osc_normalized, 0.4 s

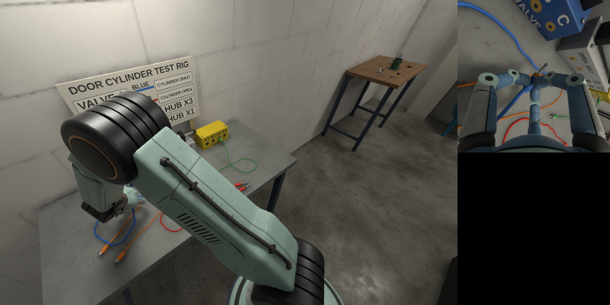R 582 30 66, 51 -37 -77, -17 -93 33, 9, tips 0 -14 133, 7 4 129, -11 9 133. Base. Camera 19 143 704, 44 -59 -68, -80 -59 0

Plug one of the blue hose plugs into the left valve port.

[0.281, 0.383, -0.096, -0.013, -0.038, 0.450, 1.00, 0.000, 0.000, 0.000, 0.000, 0.000, 0.000, 0.000, 0.000, 0.000, 0.000, 0.000, 0.000]
